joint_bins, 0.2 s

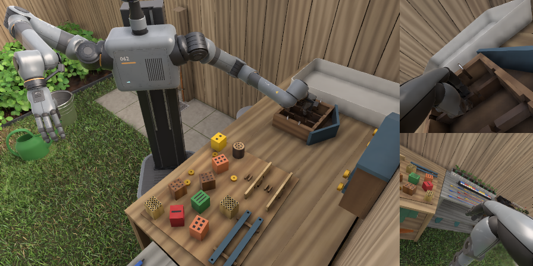R joints 51 126 -33 143 109 -46 28, 451 -260 324, 0 1 -100, 94 34 1, 96, tips 17 -13 122, 29 106 123, 6 107 125, -18 107 121. L joints -33 41 36 98 11 -101 101, 128 743 46, -4 6 -100, 71 -70 -7, 1, tips 16 -39 123, 24 -57 125, 6 -57 125, -14 -43 56. Torso joints 630. Base. Camera 1196 232 946, -73 -1 -68, 3 100 -5

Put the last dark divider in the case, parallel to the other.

128 128 128 128 128 128 128 255 128 128 128 128 128 128 128 128 128 128 128 128 128 128 127 127 128 129 128 0 124 150 140 129 116 134 128 117 135 128 128 128 128 128 128 128
